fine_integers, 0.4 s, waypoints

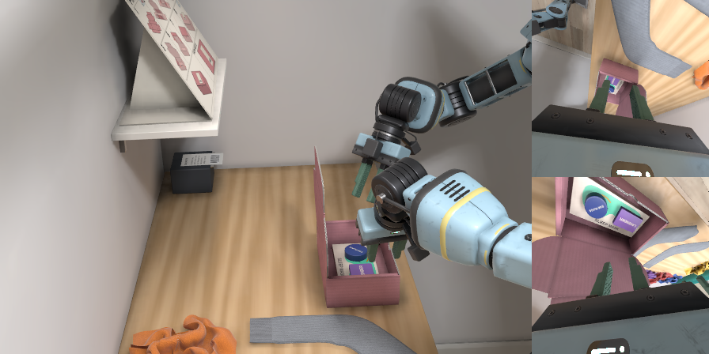R 467 -123 974, 40 38 -83, -68 73 1, 30. L 465 135 989, 4 -46 -89, 99 13 -3, 36. Base. Camera 656 1286 1716, 1 -90 -44, -100 1 -5
46721,-12332,97433,-9435,24059,2959,3003,46537,13469,98866,18123,20861,-4703,3582,0,0,0

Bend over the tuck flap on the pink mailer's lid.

52202,-24250,101242,-15158,21365,4833,3003,54158,4754,106934,18953,19909,-4758,3582,-4,0,-2
